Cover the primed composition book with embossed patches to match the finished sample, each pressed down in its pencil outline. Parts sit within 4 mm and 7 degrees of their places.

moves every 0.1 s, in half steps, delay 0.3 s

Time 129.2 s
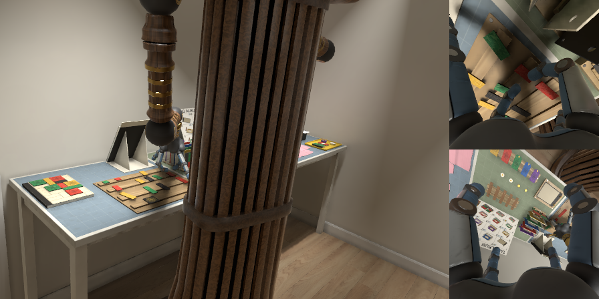C517 R518556707500600500417500444195t500390679i609500679m500609679r391500679e616496675 L449659651500600501570500571029t500524663i646500658m500476663r354500658e450581546

L499506497
hold
hold
Lt500497500m500503500
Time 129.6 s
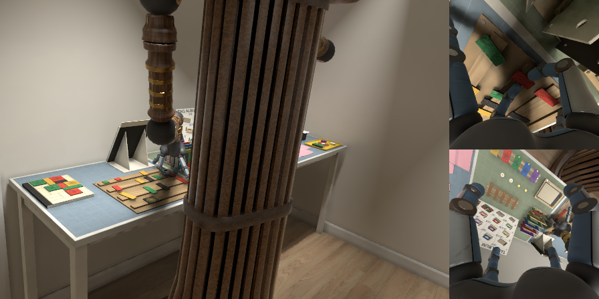C517 R518557707500600500417500444195t500390679i609500679m500609679r391500679e616496675 L450664652500600500571500571029t500524663i646500658m500476663r354500658e451581548

Lt500492500m500505500
Lt500490500m500505500
Lt500495500m500506500
Lt500497500m500506500
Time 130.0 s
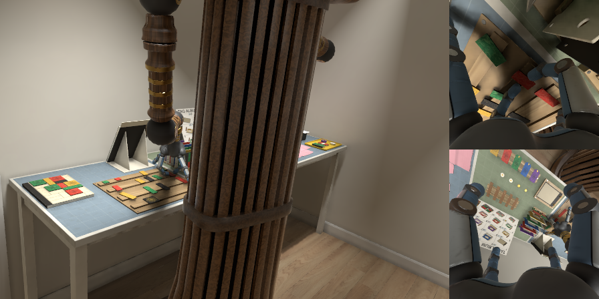C517 R518556707500600500417500444195t500390679i609500679m500609679r391500679e616496675 L450664652500600500571500571026t500523663i646500658m500477663r354500658e451581548

Lt500499498i498500501m500503498r502500502
Li497500503r504500503
Li496500504r505500504
Li496500503r504500503
